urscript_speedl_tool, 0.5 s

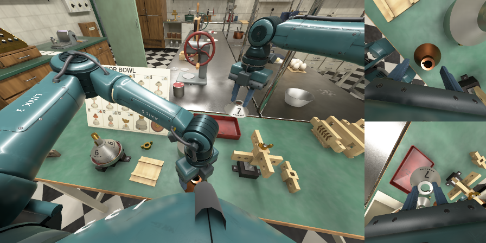R 212 266 388, 1 100 -1, 68 -1 -73, 37. L 41 405 167, 1 100 -1, 81 0 58, 80. Base. Camera 1355, 0 69 72, 100 0 0

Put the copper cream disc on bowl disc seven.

speedl(in_tool([0.000, 0.000, 0.002, 0.00, 0.00, 0.00]), a=5) # right
rq_move(192) # right
speedl(in_tool([0.004, 0.013, 0.045, 0.01, 0.00, 0.00]), a=5) # left
rq_move(211) # left
set_base([0.000, 0.000, 0.000])
